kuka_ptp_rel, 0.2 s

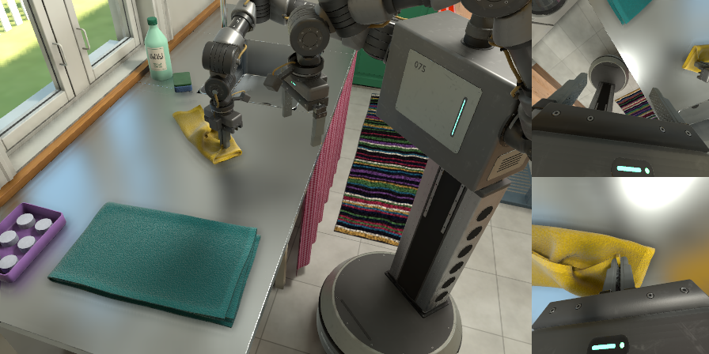R joints 105 52 -121 102 -69 5 113, 497 -410 23, 0 0 -100, -44 90 0, 4. L joints 149 -14 -131 91 -27 56 -154, 453 -59 299, 0 0 -100, 0 -100 0, 110. Torso joints 754. Camera 862 563 821, -34 -66 -67, -89 46 1

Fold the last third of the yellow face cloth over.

R: PTP_REL {A1 0.58, A2 -0.08, A3 0.02, A4 0.18, A5 -0.37, A6 0.38, A7 0.96}
R: GRIP(5.4)
